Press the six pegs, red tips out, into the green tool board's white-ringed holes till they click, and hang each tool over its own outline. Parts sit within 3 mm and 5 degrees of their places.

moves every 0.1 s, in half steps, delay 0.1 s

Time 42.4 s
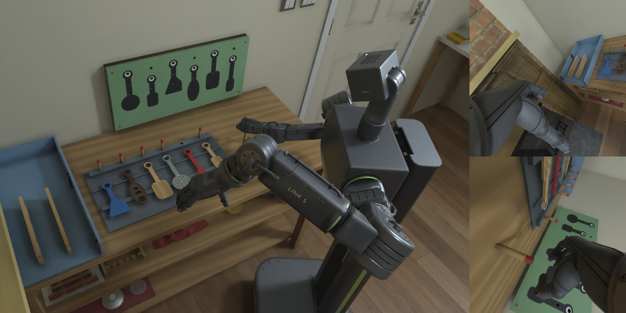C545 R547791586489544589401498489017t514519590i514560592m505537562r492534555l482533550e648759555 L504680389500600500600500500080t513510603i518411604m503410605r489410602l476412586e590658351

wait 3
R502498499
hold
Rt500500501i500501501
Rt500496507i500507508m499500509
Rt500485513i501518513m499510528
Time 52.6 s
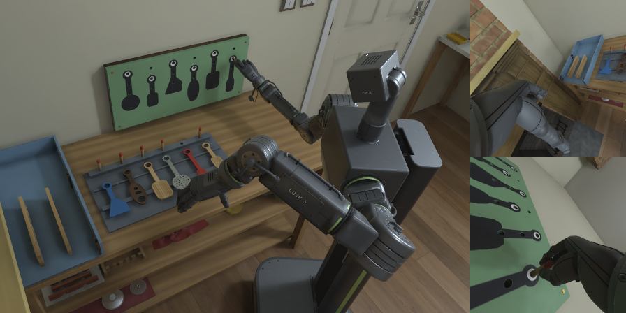C545 R535753646449496586447423464002t513532604i521549605m505546603r492536547l482535543e612768557 L505680388500600500600500500080t513510603i518411604m503410605r489410602l476412586e590658351

R503504498t500498500i500502500m500503500
R507504492t500498500i500502500m500503500
R513502483t500495500i500506500m500506501r500499501l500499501
R519500471t500494501i499505500m500507502r500499504
R524500462t500494501m501505502r500499503l500498504
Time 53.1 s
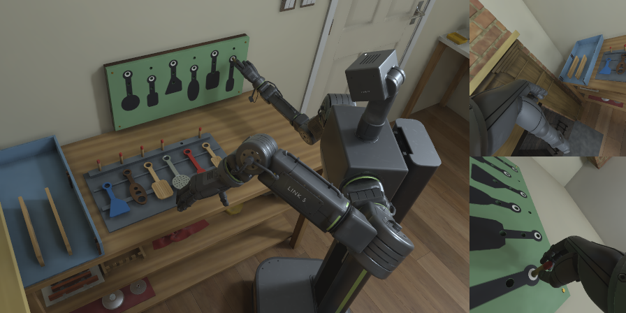C545 R535754645449496586446423464010t513529604i521553606m505551603r492536547l482535543e614768556 L504680389500600500600500500080t513510603i518411604m503410605r489410602l476412586e590658351

R523498463r500499506
R519498471t500503500i500496500m501499501r500499505l501499506
R511498484t500506500i500494500m500496500
R504500495i500494500m500495500r500500502
Rt500505500i500494500m500495500
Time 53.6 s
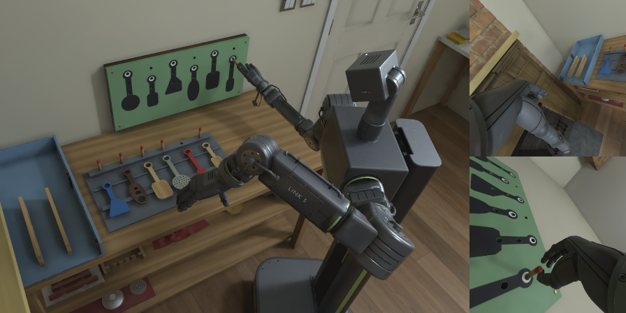C545 R539754639449496586446423465015t513526605i520553606m506554605r492534555l482533549e619771551 L504680389500600500600500500080t513510603i518411604m503410605r489410602l476412586e590658351

Rt500505500i500494500m500495500
Rt500505500i500494500m500495500
Rt500505500i499494500m500495500
Rt500504500m500495500
R503498500t500502499i499497499m500499499
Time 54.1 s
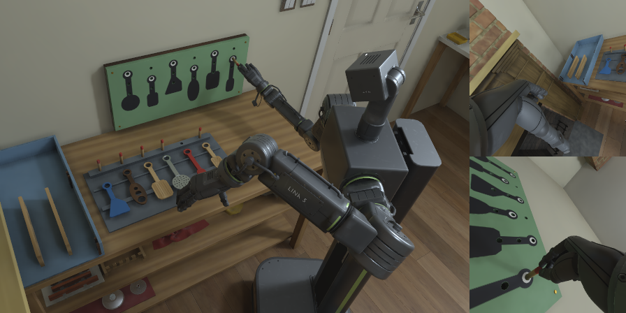C545 R539754639449496586446423464000t513534605i520545606m505546605r492534556l482533550e619771551 L504680389500600500600500500080t513510603i518411604m503410605r489410602l476412586e590658351

R500498500t500509497i499494498m499496498r500500499l500500499
R497498500t501516493i498491496m499493496r500500497l500500498
R494498502t502515494i498492497l501500498
R496498508t501504499i499497499m500498500l501500498
R495498514i499498499m500499500r500500498l501500498
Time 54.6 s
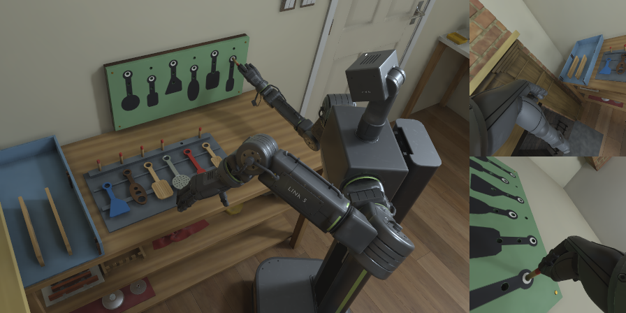C545 R538754639449496586446423464000t512538604i520542605m505543604r492534553l483533548e618771551 L504680389500600500600500500080t513510603i518411604m503410605r489410602l476412586e590658351

R497498520r500500498l500500498
R495496524t501506498i499495498m500497499
R490498530r500501499l500501499
R487502529l500501500
hold
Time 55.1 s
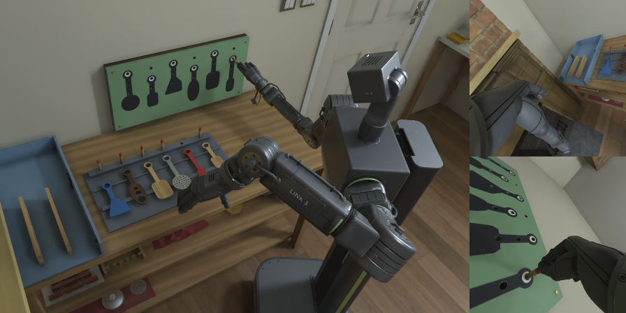C545 R537753641448495586447423464000t513539603i521543606m505544605r492534551l482533546e616770553 L505680388500600501600500500080t513510603i518411604m503410605r489410602l476412586e590658351

hold
hold
hold
R503504498
R515506469498500497500
R521512425487500492500
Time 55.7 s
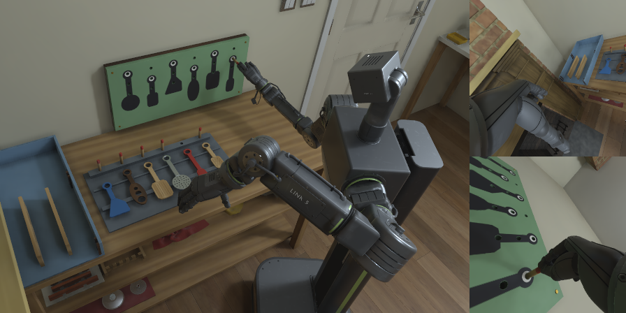C545 R538753641449496586446423464000t513538604i521542605m505543605r492535551l482534546e616770554 L505680388500600500600500500080t513510603i518411604m503410605r489410602l476412586e590658352

R522516382474500485500m500497498
R500522366457500475500t500501499i499500500m500501499r500500501l500500501
R469532371443500467500t500491500i500508500m500509500r500499502l500499502
R439542391434500461500t500485500i500514500m500513500r500498503l500499503
R423550405429500458500t500485501i500513500m500512501r500499503
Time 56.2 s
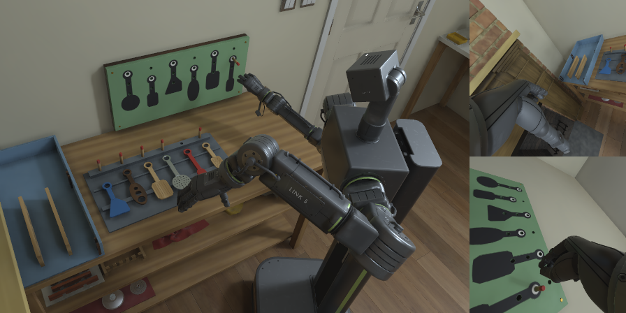C545 R537759619451526583435426484000t513534604i521545605m505548605r492534552l482533548e631774542 L505680388500600500600500500080t513510603i518411604m503410605r489410602l476412586e590658351

R416554416428498456500i499509500
R417554417427498455500l500500501
R418552419427498455500r500501501
R418552419427498455500
R416552420428498456500
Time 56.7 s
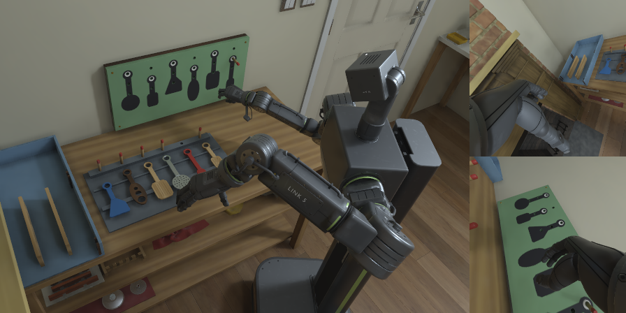C545 R519772600466575556415449517023t513522605i520557605m505557605r492534555l482533550e626769554 L504680389500600500600500500080t513510603i518411604m503410605r489410602l476412586e590658351

R416552423428500456500
R418550426429500458500
R425546431434500461500
R442542446449498471500
R463538463465498479500
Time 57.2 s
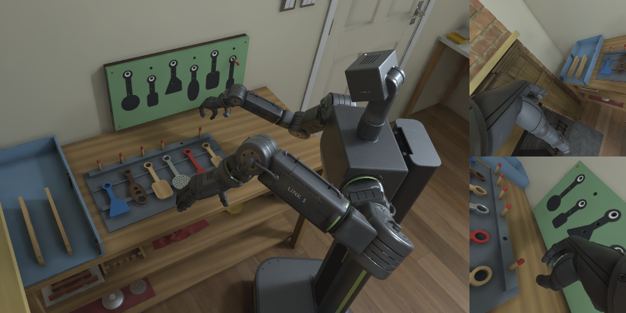C545 R503784584493599512406490533023t513521605i520557605m505557605r492534555l482533550e601765560 L504680389500600500600500500080t513510603i518411604m503410605r489410602l476412586e590658351

R480528480
R490518490
R496508495497500500500
hold
R502500499
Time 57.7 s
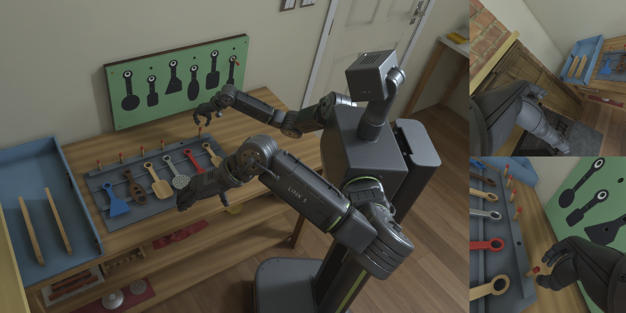C545 R499789580500600500405500532023t513521605i520557605m505557605r492534555l482533550e592763558 L504680389500600500600500500080t513510603i518411604m503410605r489410602l476412586e590658351

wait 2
R498516501
R494534502
R494546502
R498546501t500504500i500497500m500497500
R500534500t500506500i500495500m500495500
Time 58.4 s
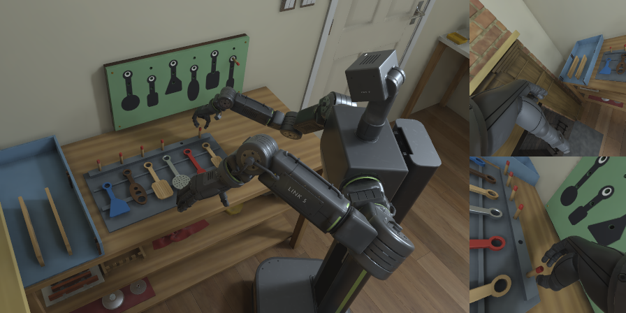C545 R498794580500600500405500533023t513521605i520557605m505557605r492534555l482533550e592764557 L504680389500600500600500500080t513510603i518411604m503410605r489410602l476412586e590658351

Rt500506500i500495500m500494500
Rt500505500i500495500m500494500
Rt500505500i500495500m500494500
R503500500t500505500i500495500m500494500
Rt500505500i500494500m500494500
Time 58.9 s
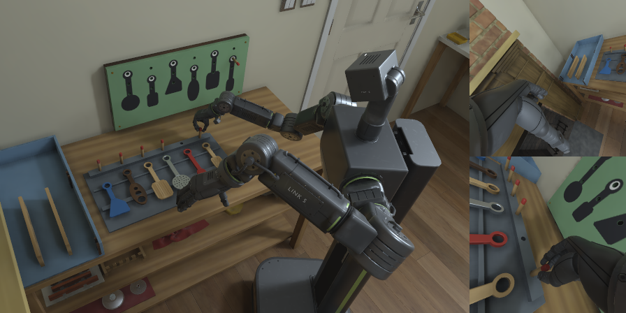C545 R498798580500600500405500533008t513529605i520550606m505549606r492534555l482533550e592765556 L504680389500600500600500500080t513510603i518411604m503410605r489410602l476412586e590658351

Rt500504499i500498499m500498499
Rt501509496i499497498m500497497r500500499l500500499
R502486499t501514495i499496498m500496497r500500497l501500498
R502458499t501513495i499494498m500495497
R506420505507498502500t501511496l501500498
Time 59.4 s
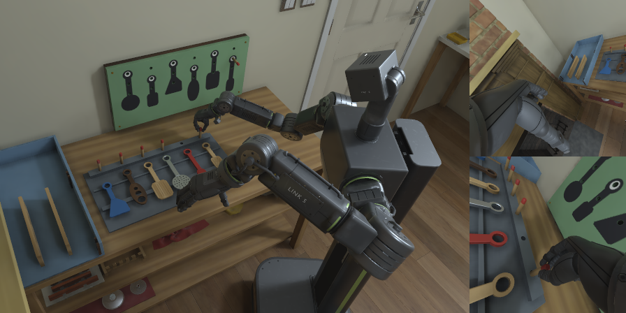C545 R498798580500600500405500533004t513531604i520549605m505547605r492534554l482533549e592765556 L504680389500600500600500500080t513510603i518411604m503410605r489410602l476412586e590658351

R515382517517496510500m499494497r500500498l500500498
R525366534533490518500r500500498e538468554
R536374548550484528500e567466560
R543394558564480533500i498493497r500500498l500501498e586472553
R546414563572478534500
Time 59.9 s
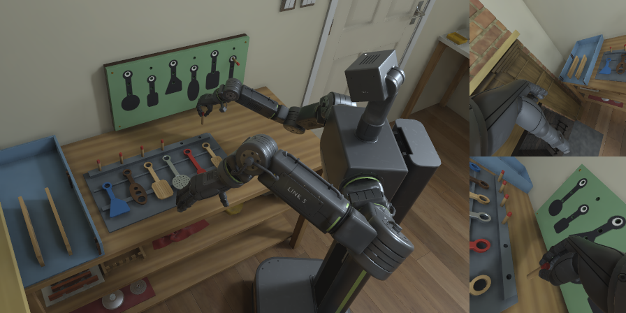C545 R501777585491598515405487527003t513532604i521548606m504546605r492534551l482533546e597760564 L504680389500600500600500500080t513510603i518411604m503410605r489410602l476412586e590658351

R547426564575478534500
R546432566577480530500m500497498r500501498l500501498
R547436567579482529500
R547438570580484528500
R548440572582486527500
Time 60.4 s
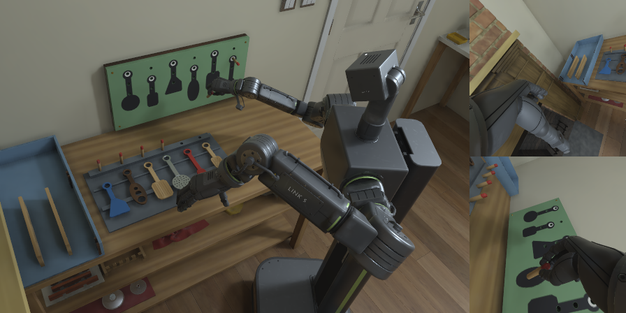C545 R509760600465574558409458499003t513532604i521549605m504546604r492535548l482534544e617757569 L504680389500600500600500500080t513510603i518411604m503410605r489410602l476412586e590658351

R547440574582488527500i498492497r499501499
R546444573582492524500
R545446571579494523500
R535456564569498519500
R520468555552498514500
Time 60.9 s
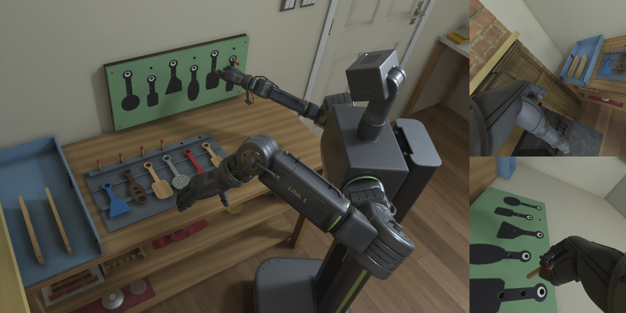C545 R517746615450525583419453465003t513532604i521548605m504546604r491536547l482535543e628759566 L504680389500600500600500500080t513510603i518411604m503410605r489410602l476412586e590658351

R508482541533500508500
R503490528516500505500
R502494516
hold
R502496503
